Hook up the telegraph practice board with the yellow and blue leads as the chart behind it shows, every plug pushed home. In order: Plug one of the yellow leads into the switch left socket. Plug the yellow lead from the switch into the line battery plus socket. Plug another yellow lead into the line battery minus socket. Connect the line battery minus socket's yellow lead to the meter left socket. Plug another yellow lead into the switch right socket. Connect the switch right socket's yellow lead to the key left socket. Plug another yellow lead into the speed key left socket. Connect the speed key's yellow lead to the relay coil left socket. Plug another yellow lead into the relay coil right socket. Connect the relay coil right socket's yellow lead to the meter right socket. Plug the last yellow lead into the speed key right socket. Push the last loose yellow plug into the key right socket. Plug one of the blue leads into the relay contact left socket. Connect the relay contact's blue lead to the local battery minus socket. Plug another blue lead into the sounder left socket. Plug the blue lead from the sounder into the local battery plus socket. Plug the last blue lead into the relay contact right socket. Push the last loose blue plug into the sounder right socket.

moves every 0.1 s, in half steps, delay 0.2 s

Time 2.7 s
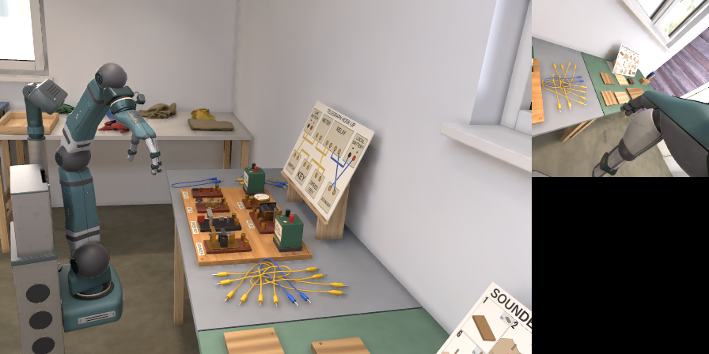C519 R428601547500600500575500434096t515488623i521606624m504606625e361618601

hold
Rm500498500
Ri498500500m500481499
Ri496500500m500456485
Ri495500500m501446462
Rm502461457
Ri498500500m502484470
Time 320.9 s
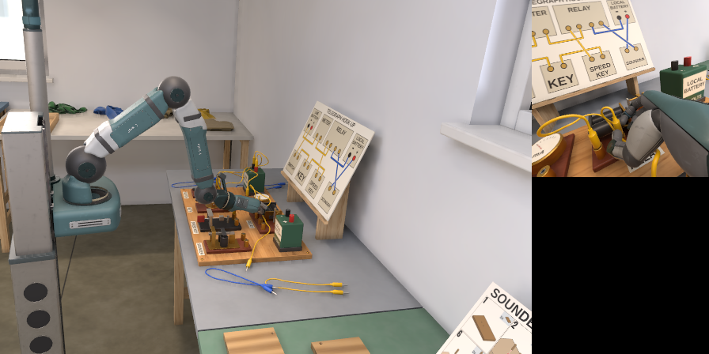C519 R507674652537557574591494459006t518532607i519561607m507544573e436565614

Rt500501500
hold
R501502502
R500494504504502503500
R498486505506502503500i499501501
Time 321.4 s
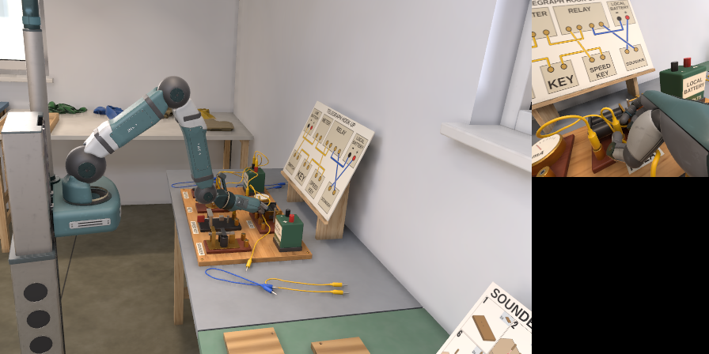C519 R507674652537557573591493459009t517530607i518565607m506544574e436565614

R500480504506502503500i500498500
R502478504506502503500
R501480502506502503500i500498500
R501482502506502503500
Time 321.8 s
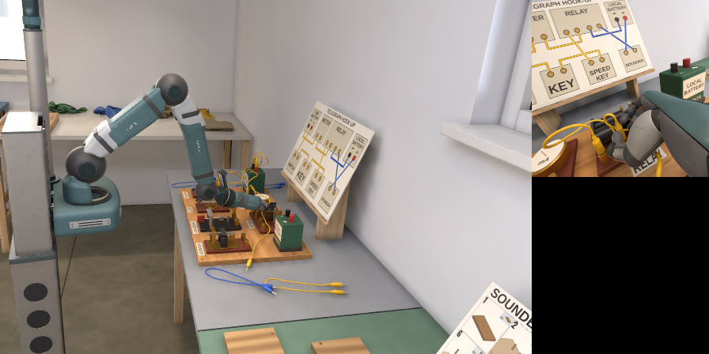C519 R507671653537555575590497457009t517531607i517565608m506544574e434563613

R500488500i500499500
hold
R502500499500500500500
hold
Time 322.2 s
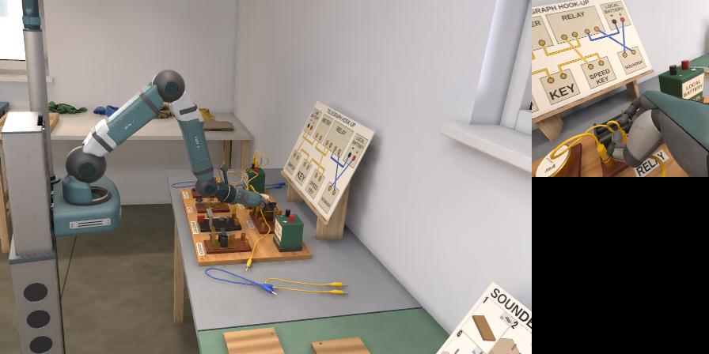C519 R507668653537553576590500456008t517531607i518564608m506544574e432560612

hold
Ri500498500
Rt500504500i501494500
hold
Rt500504500i501494500
Ri500494500
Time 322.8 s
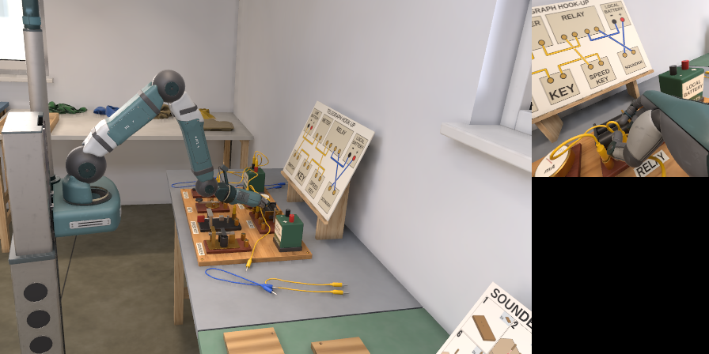C519 R507668653537553576590500456005t517533607i518560608m506544574e432560612

Rt500502500i500494500
Rt500497499i500499499
Rt501505497i502493496m500500498
Rt502513492i503487491m500500497
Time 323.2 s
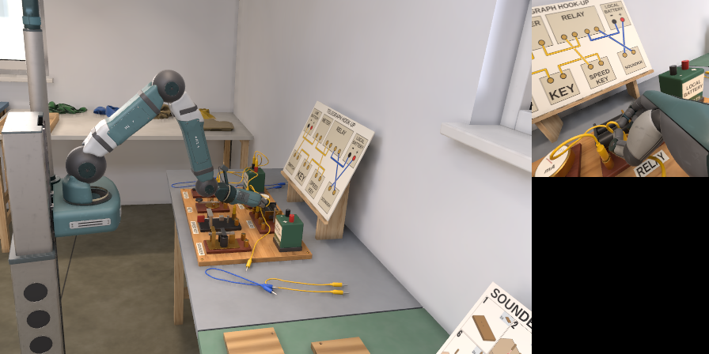C519 R507668653537553576590500456000t517536607i519554609m506544574e432560612

Rt503519489i504482487m500500497
Rt502518489m500500497
Rt502514492i503487491m500500497
Rt501512494i502489493m500500497
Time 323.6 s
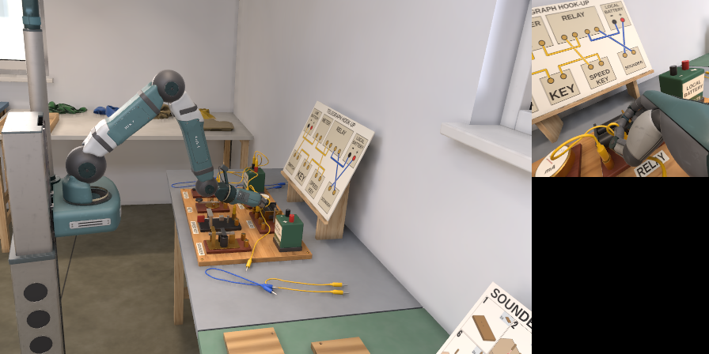C519 R507668653537553576590500456000t518538604i520551606m507544571e432560612

Rt501509496i502491495m500500497
Rt500507497i501493496
Rt500504499i501495498
R500504500t500502499i500496498m500500502
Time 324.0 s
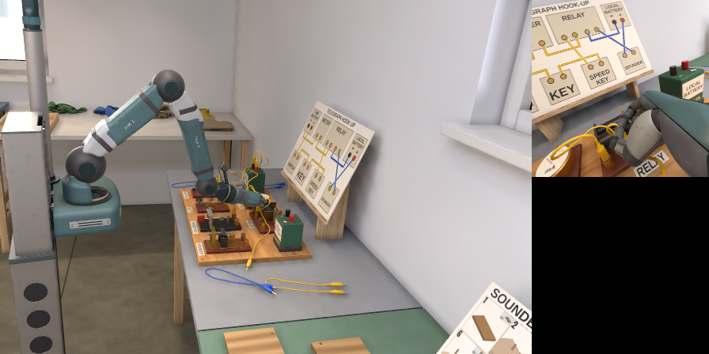C519 R507667653537553576590500456000t518538605i520551607m507544567e432560612

R500506500t499503499
R499510498m500500503
R499514498t500505499i500495497
R500518500t500505498
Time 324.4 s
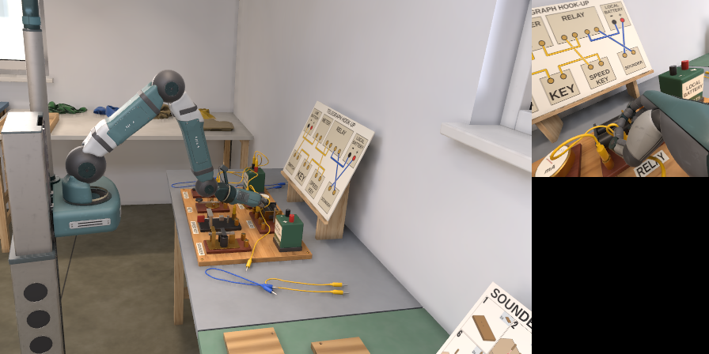C519 R507668653538553576590500456000t518537605i520551608m507544569e432560612

R498520501t500506498i501494496
R498524501i501493496m500500499
R498526501t500507498
R497526499
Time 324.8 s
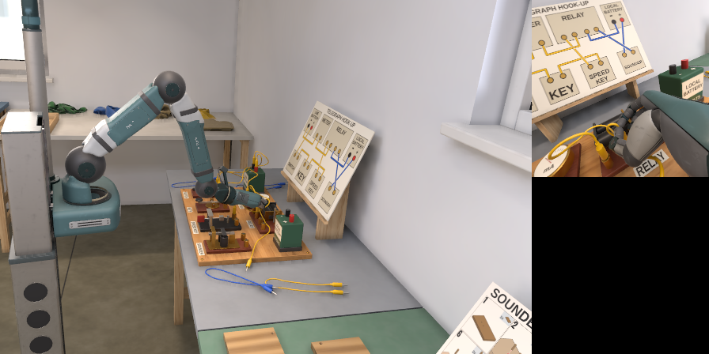C519 R507668653538552576590499456000t519538605i520551607m507544570e433561613

Rt500508498i501492496
hold
Rt499509497i500491496m500500499
hold
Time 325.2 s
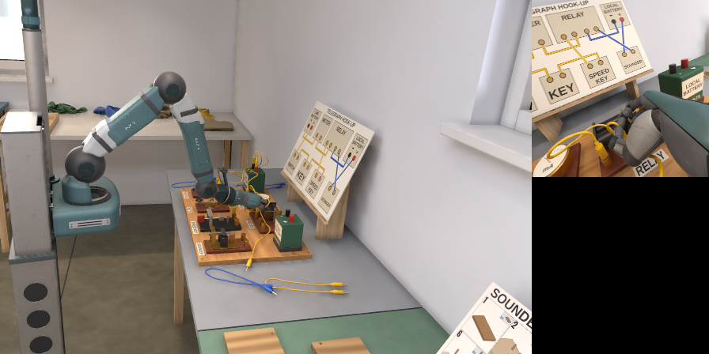C519 R507669653538552576590499456000t520538604i522551607m507544569e434562613

R499522503t499509496i498491495
R499528503i500489494
R498530501
R496532502t500510496m500500499
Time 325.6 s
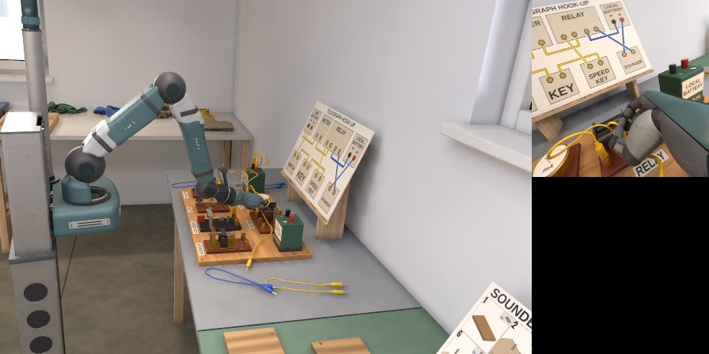C519 R508669653538552576590499456000t519538604i520551607m507544568e434562613

R496534502
Rt500511495i502488494
hold
Rt500513495i502488493
hold
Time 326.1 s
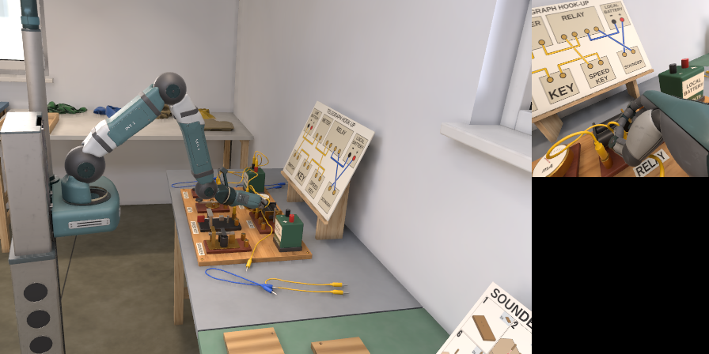C519 R508669653538552576590499456000t520538604i520551606m507544568e434562613

R496534500t500513495i503487493m500500499
R496536502
R496538502t500514494i503486492
R496540502
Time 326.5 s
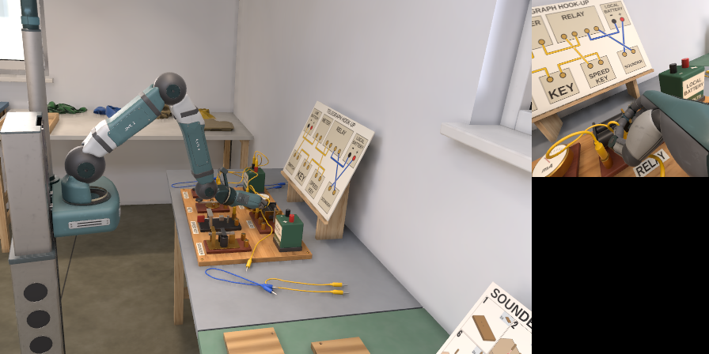C519 R508669653538552576590499456000t520538603i520551606m507544567e434562613

Rt498515494i503485490m500501499
hold
R505502502500500500500t498516494i504483489
hold
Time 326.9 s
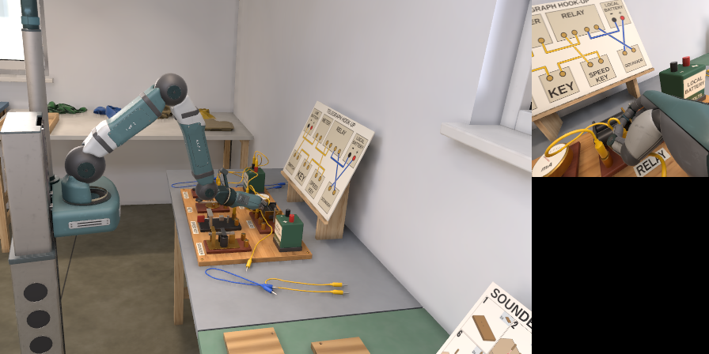C519 R508670653538552576590499456000t522539603i520551607m507544566e435563613

R502502499t499517491i503483488m500500499
Rt500518490i504484487
Rt500519490i504483486
R502500499500500500500t501520489i504483485
Rm500500499
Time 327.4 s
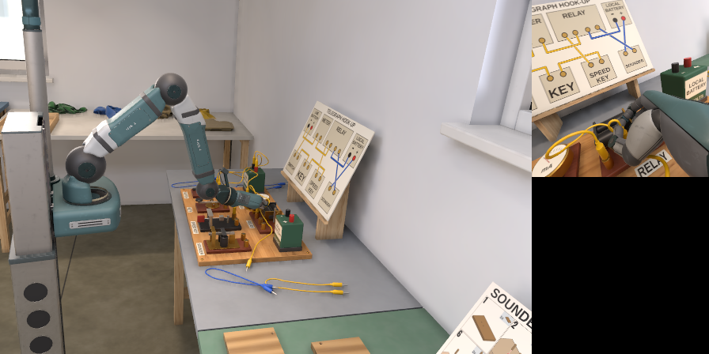C519 R508670654538553576590498456000t520538604i520549608m507545565e434563613

Rt501521487i504482484
hold
Rt501522487
R501504497t500517491i503487488m500500501
R499506498503500501500t499505498i500502496m500499505
Rt498493501i498514499m500499506
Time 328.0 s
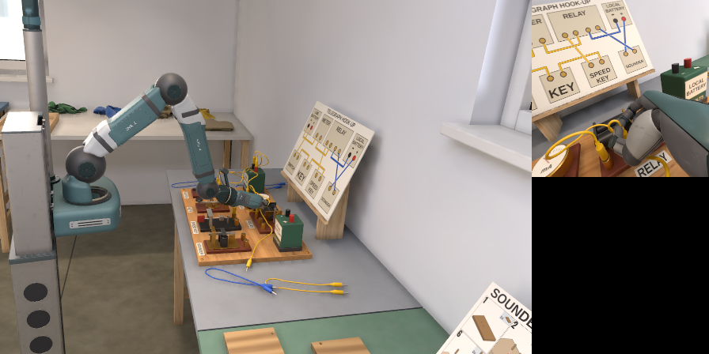C519 R509670654538553576590498456000t520538605i520548608m507545564e434563613

Rt498490503i498517500
R497496495501500502500t497491502i498514501
R490484490501502502500t497494501i499506501m499500502
R485464481t499498500m499500504
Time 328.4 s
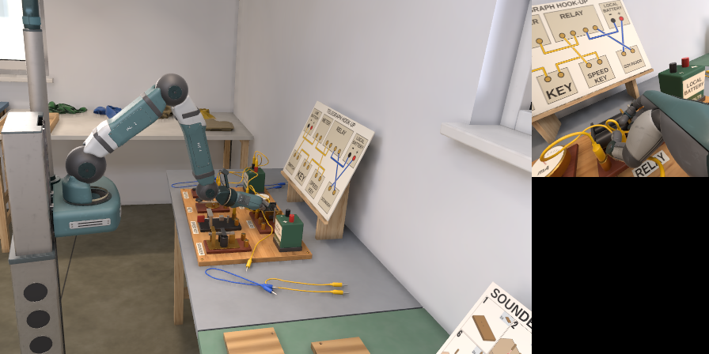C519 R509670652539552576590499455009t518530607i518563607m507544570e435563613

R484448475500504500500t500501499i500499500
R487434480t501502499i500499500
R492422490
R498424496
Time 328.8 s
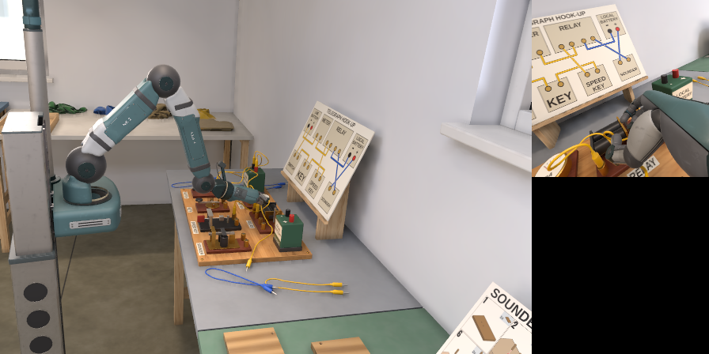C519 R506661648540552575588499453013t517527607i517566608m506543573e429556609

R501436497
R502452499500500500500
R500466500
R500482500
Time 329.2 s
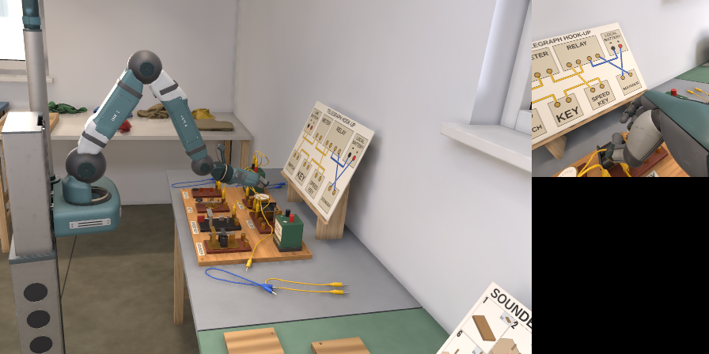C519 R505646647540552575588499453012t517528606i517566608m506543574e416546604

hold
hold
R502500499
hold
R502500492495500498500
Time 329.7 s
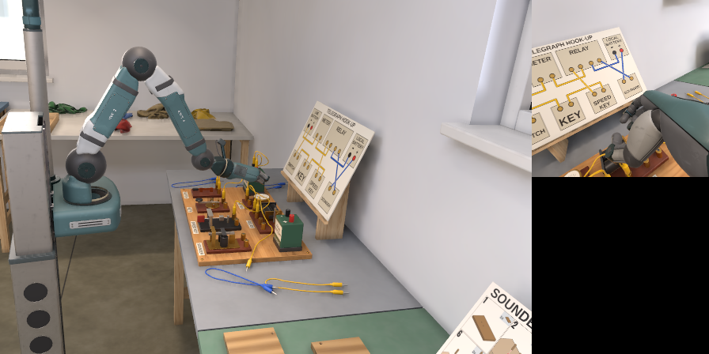C519 R505642647540553575588499453012t517528606i517566608m506543574e413544603

R501502481486498499500
R503506469475496500500
R504510457466492500500
R506516444459490500500
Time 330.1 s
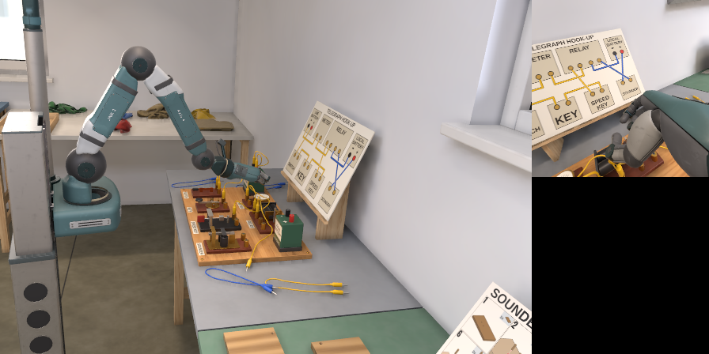C519 R506643644540558571589495454012t517528606i517566608m506543574e412544602

R508522432454490500500
R510526426454488503500
R509530425453488505500
R509532420453486505500
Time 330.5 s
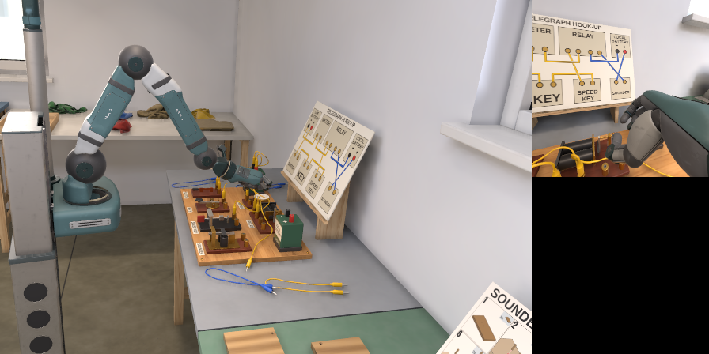C519 R507648631535577552592482465012t517528606i517566608m506543574e411543599

R508534418455486506500
R511536419456486508500
R511538419457484510500
R510540417458482511500
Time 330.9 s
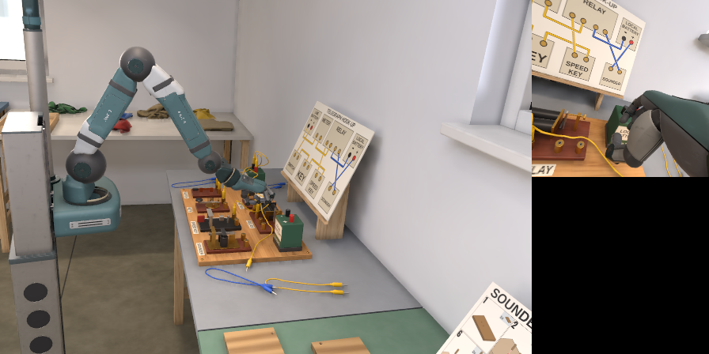C519 R508655613527593526596477482012t517528606i517566608m506543574e414543595

R510540417459480513500
R509542420459478513500
R508546423462476514500
R508544432466478514500
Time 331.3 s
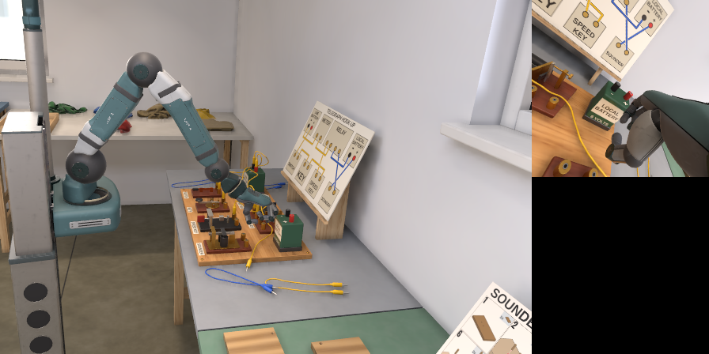C519 R510665595517599499598483503012t517528606i517566608m506543574e419546590

R506540444473480513500
R503532460480486509500
R502526474489492504500
R500518484
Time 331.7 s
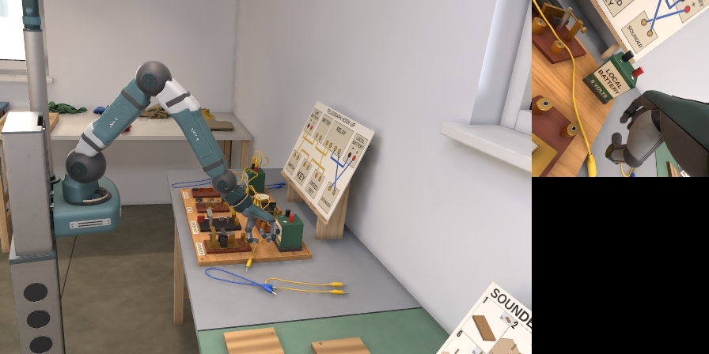C519 R511674581509597478598496522012t517528606i517566608m506543574e427551586

R500512491498500501500
R500508496
hold
R500502500
